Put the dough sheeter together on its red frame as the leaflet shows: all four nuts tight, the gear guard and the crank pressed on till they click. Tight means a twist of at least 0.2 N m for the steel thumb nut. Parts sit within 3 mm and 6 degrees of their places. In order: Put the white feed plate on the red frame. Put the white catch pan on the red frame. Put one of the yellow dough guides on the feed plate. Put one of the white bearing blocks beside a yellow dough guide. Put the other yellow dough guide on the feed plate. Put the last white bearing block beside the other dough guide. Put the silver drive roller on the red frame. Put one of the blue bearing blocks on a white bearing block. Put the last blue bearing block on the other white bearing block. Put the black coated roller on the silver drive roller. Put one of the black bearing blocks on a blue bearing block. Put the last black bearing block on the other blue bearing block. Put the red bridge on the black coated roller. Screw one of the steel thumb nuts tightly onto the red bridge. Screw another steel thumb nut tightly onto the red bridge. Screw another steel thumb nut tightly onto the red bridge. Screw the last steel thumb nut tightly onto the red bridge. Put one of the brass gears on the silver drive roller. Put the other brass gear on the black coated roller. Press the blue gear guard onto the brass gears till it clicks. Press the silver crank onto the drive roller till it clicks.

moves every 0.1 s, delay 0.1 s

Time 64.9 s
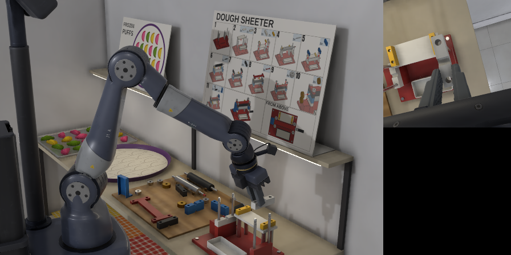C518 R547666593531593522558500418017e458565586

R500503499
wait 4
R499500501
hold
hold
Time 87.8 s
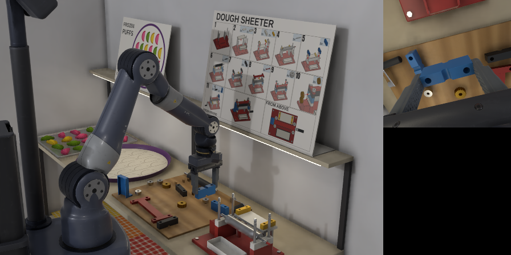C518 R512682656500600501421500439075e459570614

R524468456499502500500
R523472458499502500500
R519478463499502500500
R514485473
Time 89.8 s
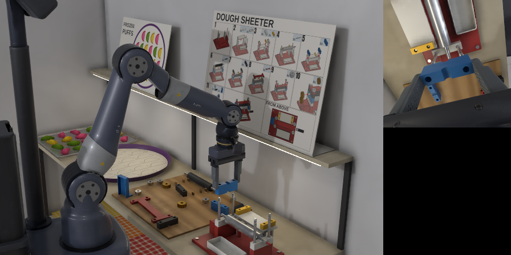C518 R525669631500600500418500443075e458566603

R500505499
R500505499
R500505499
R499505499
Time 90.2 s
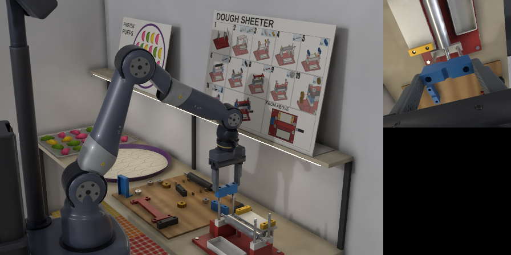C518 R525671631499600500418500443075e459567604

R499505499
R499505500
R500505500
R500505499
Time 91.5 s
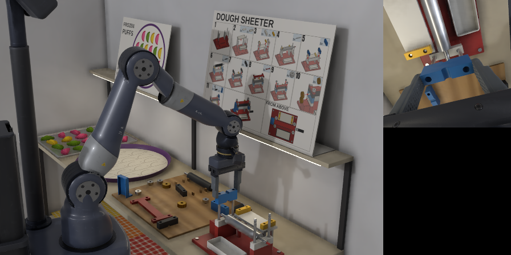C518 R525677631499600500418500443075e462569605

R499523500
R500520500
R499518499501500500500
R499514499
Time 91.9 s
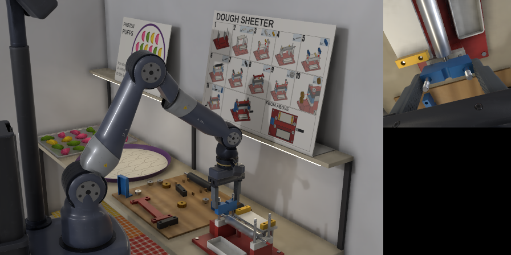C518 R525686631499600500418499443075e467572607

R499509499500500500510
R500504500500500500508
hold
hold
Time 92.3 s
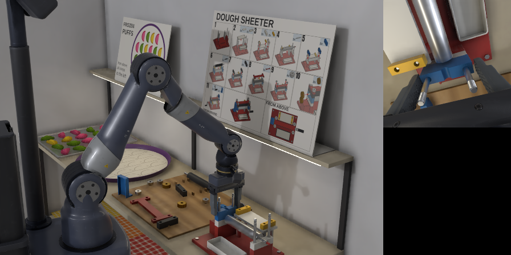C518 R525691631499600501418500443083e469573608

hold
hold
R499493499
R499487500
R495487503500499499500
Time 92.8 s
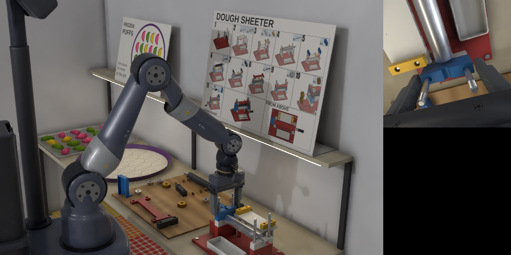C518 R525690631499600501418500443083e469573607

R489491508500498500486
R484495519500498500500
R482498531500498500464
R485501542500497500500
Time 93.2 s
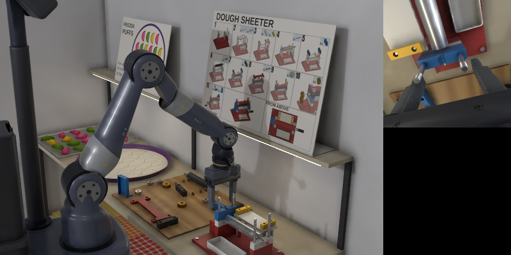C518 R521686635500600501419500441069e465571608

R491503551500497500477
R500504553500497500500
R507505552500497500500
R511506547
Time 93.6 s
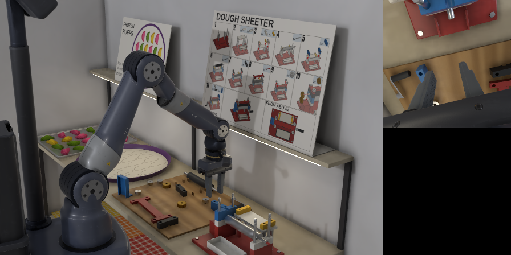C518 R517687656500600500422500438037e465574619

R511507539501499500500
R509506526501498500500
R507505517
R504503507
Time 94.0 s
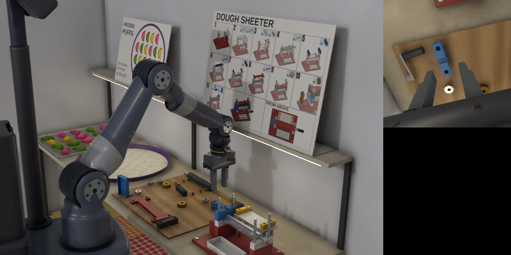C518 R522690673499600500424500435037e470582629

hold
hold
hold
hold
hold
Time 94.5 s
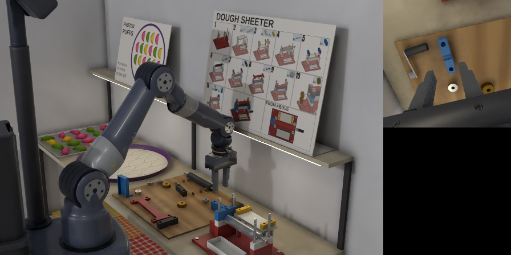C518 R523691675500600501424500435037e471584630

R499498499
hold
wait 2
R500508498500500500497
R500518498
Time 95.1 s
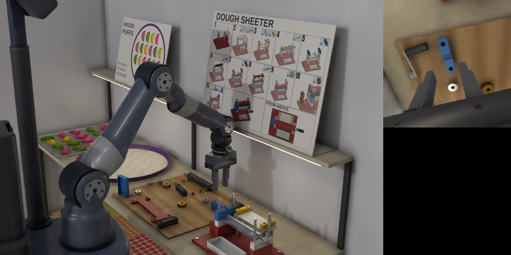C518 R523691675500600501424500435037e471583630

R499527498
R499530499500500499500
R499527499
R499521499
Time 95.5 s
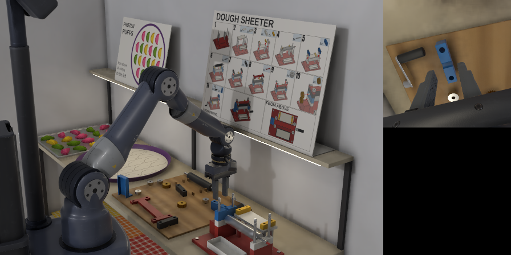C518 R523703675500600500424500435034e475589634

R499515499
R500511499
hold
R500501499
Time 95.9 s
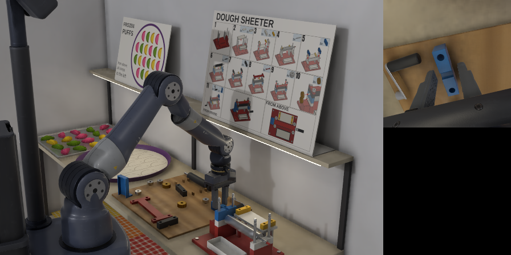C518 R523709675500600500424500435034e476592635

hold
R499499499500500500475
hold
hold
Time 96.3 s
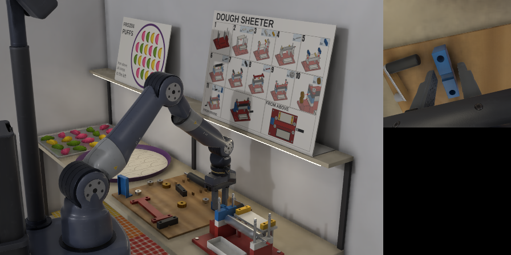C518 R523710675500600500424500435030e477592635

hold
hold
hold
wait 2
R500488499500499500500
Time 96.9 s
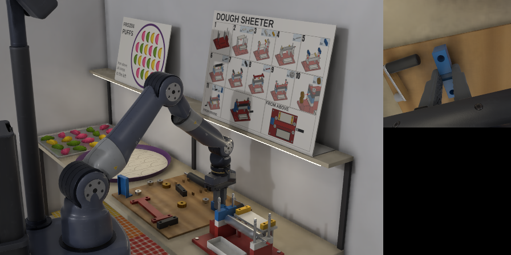C518 R523710675500600500424500435017e477592635

R500476498500497500500
R502462492500492500500
R504454484500487500500
R508451473500483500500
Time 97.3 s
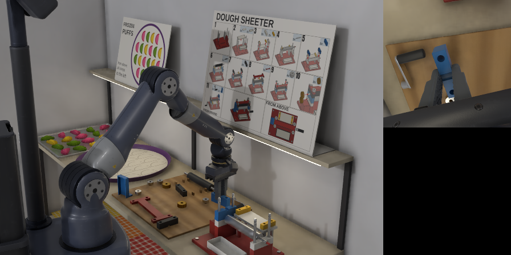C518 R524698673501600500430501429017e474587632

R511454465500479500500
R513460458500478501500
R515465454499477500500
R516470450499476500500
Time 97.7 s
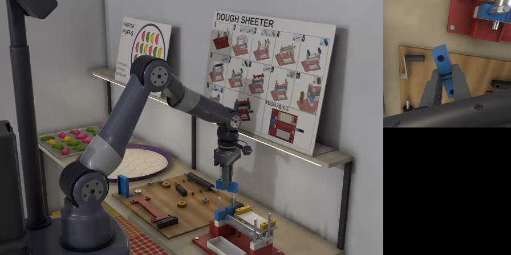C518 R529679658500600501455501411017e469577620

R516474449499476500500
R517477447500476500500
R518480446500475500500
R518484444499474500500
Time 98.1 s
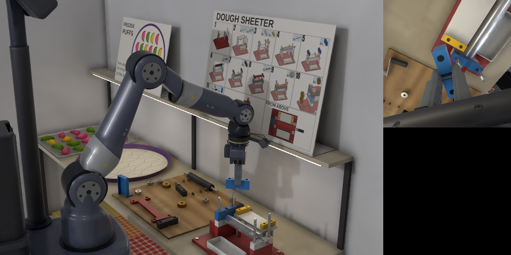C518 R536669636500600501489501401017e466572608

R518486445499475500500
R518490446499475500500
R519493444500473500500
R516500450500474500500
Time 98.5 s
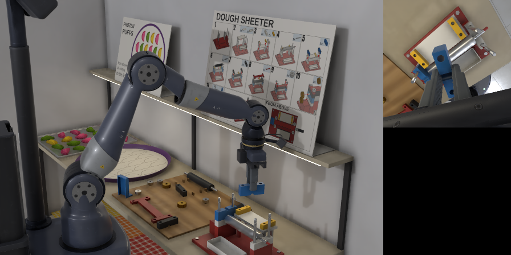C518 R544663612500600500528500404017e468571598

R513504459499477500500
R509508472499482500500
R505509485500489500500
R501506494500495499500
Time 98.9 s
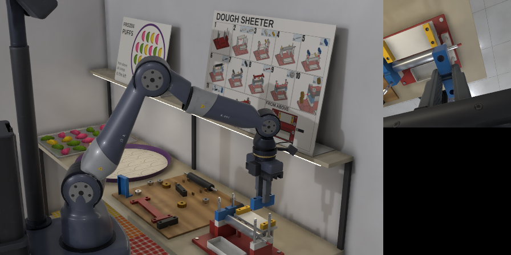C518 R550666596500600500555500417017e472573592

hold
hold
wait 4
R499500501
hold
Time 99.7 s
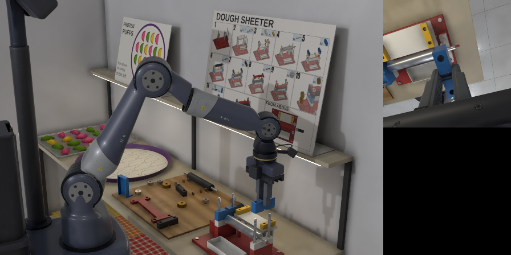C518 R550667595501600500557500418017e473573591

hold
hold
R500500500
R500503500
R500505500
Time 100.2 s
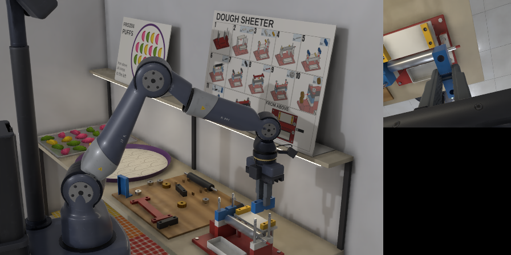C518 R550667596501600500557500418017e473573592

R499505499
R499505499
R499505500
R499505500
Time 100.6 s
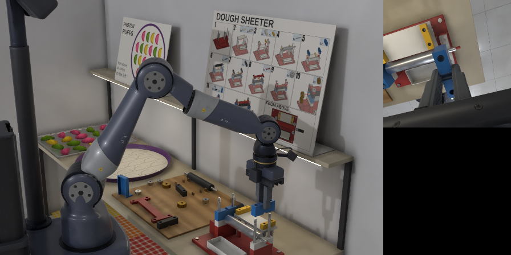C518 R550670596501600500557500418017e474574592

R499505500
R499505500
R500505500
R500504499
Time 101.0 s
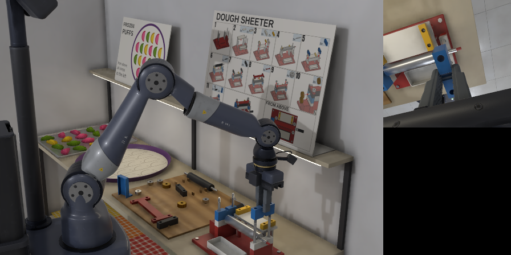C518 R550672596501600500557500418017e475575592

R499504499
R499505500
R499505500
R499505500
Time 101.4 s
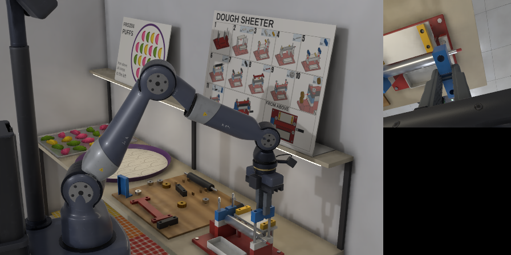C518 R550675596501600500557500418017e476575592

R500505500
hold
hold
R499500500
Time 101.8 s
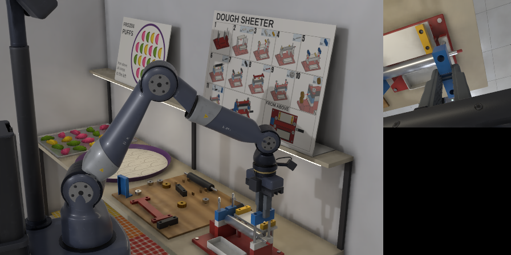C518 R550677596501600500557500418017e477576592

R499507499
R500515499
R500521500
R499522500
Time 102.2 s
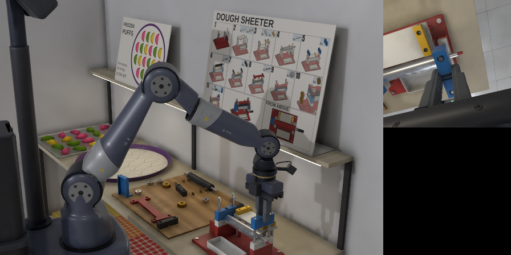C518 R550681596501600500557500418017e478577592

R499521500
R500518500
R500513500
R500509500500499500510
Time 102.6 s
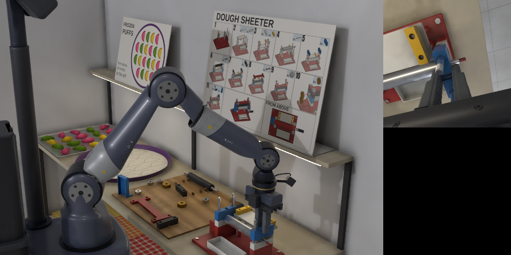C518 R550690596501600500557500418017e482580592

R500504500500499500508
R499501500500500500500
hold
hold
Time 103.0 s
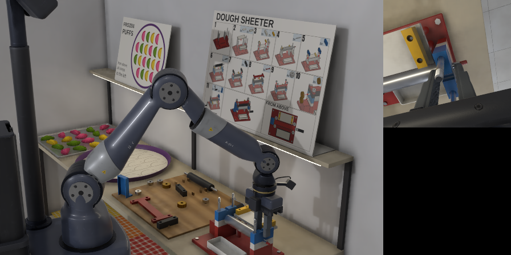C518 R550692596501600500558500418025e483581592

hold
R499488499
R499476500500499500500
R497466506501494499500
R493461515501489498500
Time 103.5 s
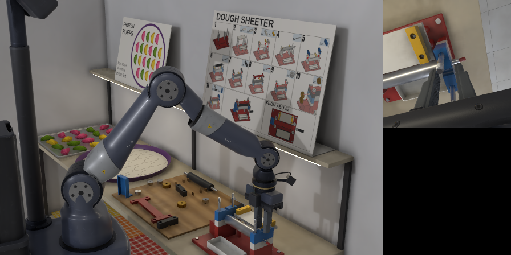C518 R550687596501600500558500419025e481579592

R488464527501485497500
R484471538502482497500
R481478547502481497500
R480484551501481497505
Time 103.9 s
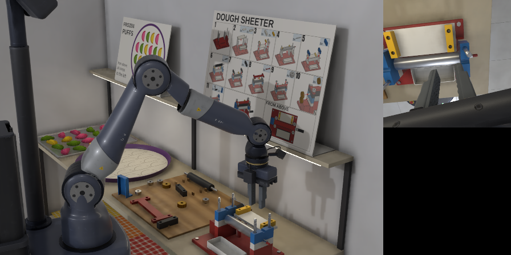C518 R546672607505600503574498433025e470572595

R479489554501481496500
R478493554501482496504
R478497555501483496500
R479499554501483496504
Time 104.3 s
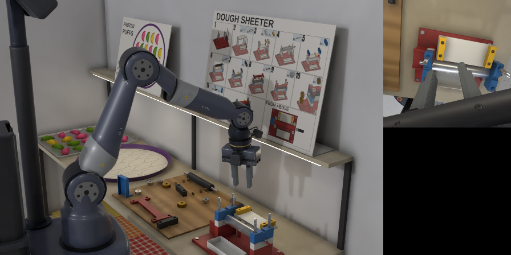C518 R535667633510599506591493459034e460568604

R479502554501483496500
R479504555501483496503
R479506555500483496500
R480506554500484496500
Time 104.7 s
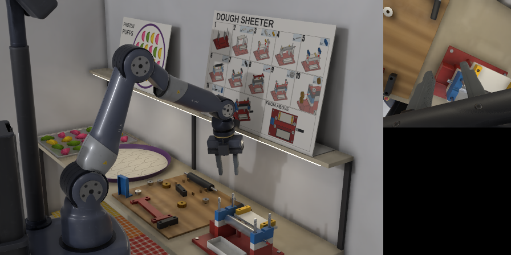C518 R527668655514599509597488480041e457568611

R480508554500484496500
R480510554500483496500
R480512554500483496500
R481513553500484495503
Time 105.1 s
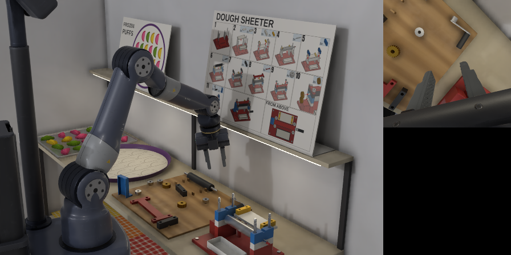C518 R519672678517598511598482505041e456571621

R481515553500484495500
R483516552499484495500
R484520553499483495500
R485523550499483494500
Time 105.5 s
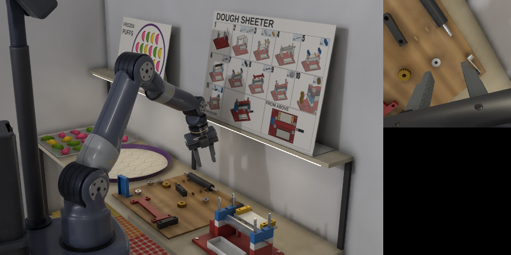C518 R511678702521597514593476529044e456578635

R488525544499484494500
R493525535499486495500
R498522522499491497500
R500516512500495499500
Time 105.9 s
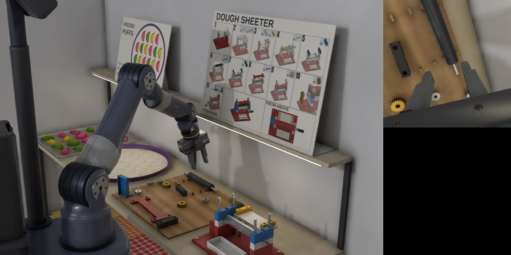C518 R505689722525595517581470550044e456589648

R501508504
hold
hold
hold
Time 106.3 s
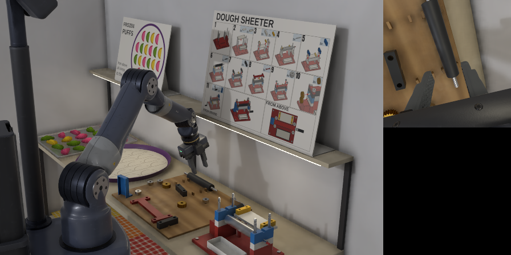C518 R506694725525595518578469554044e457593652

hold
hold
R500498498
hold
R500499498
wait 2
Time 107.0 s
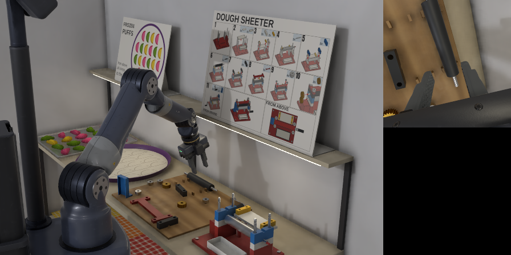C518 R506694725525595518578469554044e457592651

R501507500500500499497
R504516502
R506525504
R508529504501499500500
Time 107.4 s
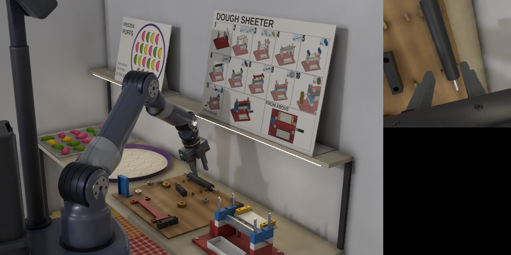C518 R507700726526595518578469554041e459597654

R507526504
R505520503
R503514502
R503510501
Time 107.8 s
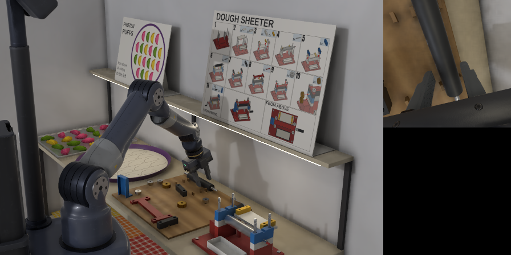C518 R510709728525595519578468554041e461602657

R502505500
hold
hold
R499499499500500500479
hold
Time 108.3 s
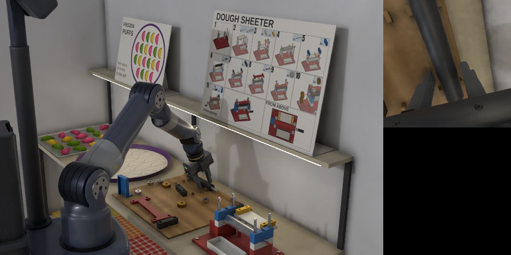C518 R510712728526595519578468554041e462605658

hold
hold
hold
hold
R500491497
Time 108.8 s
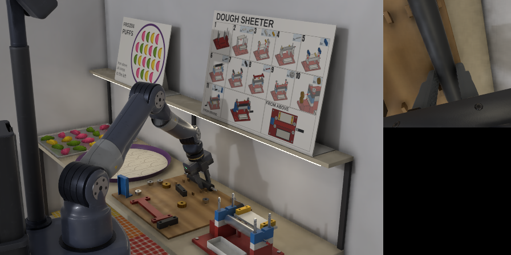C518 R510712728526595519578468554029e462605658

R501482493
R503474483
R507471471
R510468461500501501500
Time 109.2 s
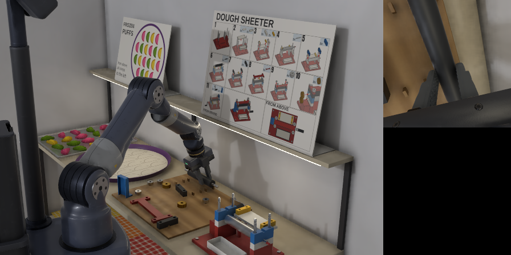C518 R512703721526595519577468555029e462596652

R511466455
R512467451
R512469449
R512472448499500501500
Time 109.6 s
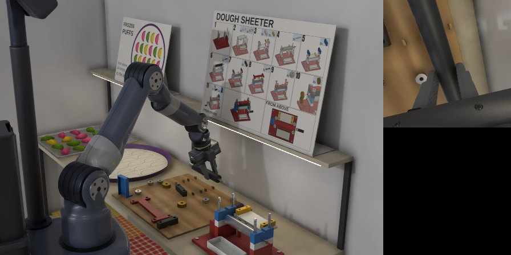C518 R517691704525595518578469554029e461586641

R513473447
R514475447
R513476446
R513478445500500501500
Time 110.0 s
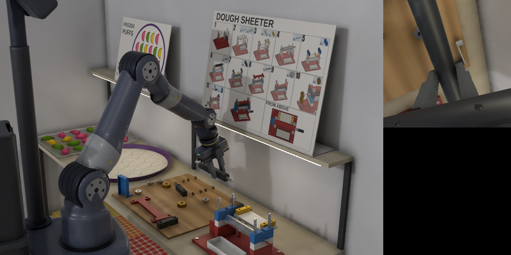C518 R523680679524595517578470555029e459573623

R514479444
R514482445
R514484445
R514486443499500501500
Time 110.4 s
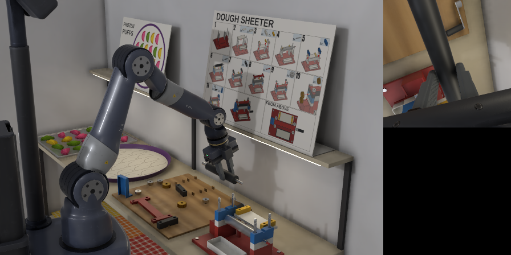C518 R530672655524596517578471555029e456567609

R514489444
R514493444
R515495442
R514501444
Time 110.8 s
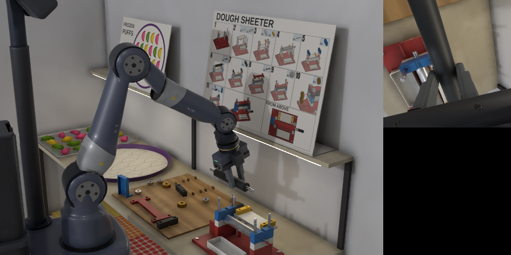C518 R535669633523596517578472555029e456565602

R514506446499500501500
R512514451
R510519461
R506519476
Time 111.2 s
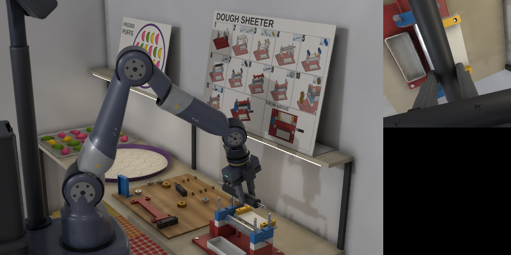C518 R542675609522596516579473556029e462567593

R502515489
R500509497
R499502499
hold
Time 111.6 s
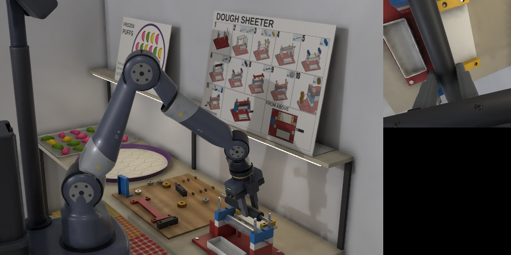C518 R543680607522596515579473556029e465569592

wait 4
R500499501
hold
hold
hold
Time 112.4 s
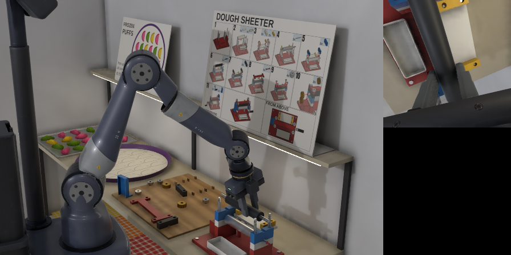C518 R543680607522596515579473556029e465569592

R499500500
R499502500
R499504500501500501500
R499504500
R499504499
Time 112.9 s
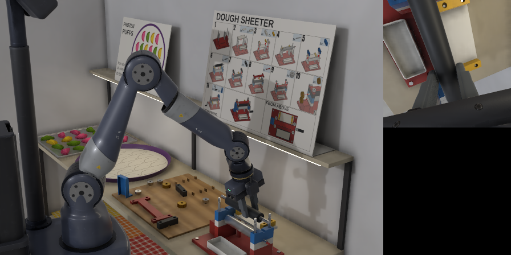C518 R543681607522596516579473556029e466569593

R499504499
R499504500501500500500
R499503500
R499503499
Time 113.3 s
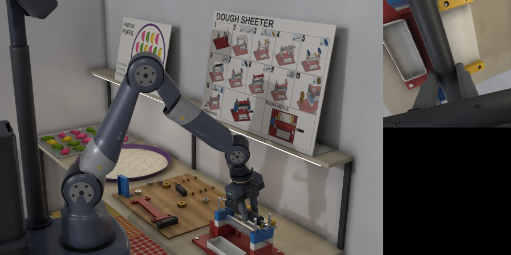C518 R543684607521596516579473555029e468570593

R499503499
R499504500
R499504500
R499504500
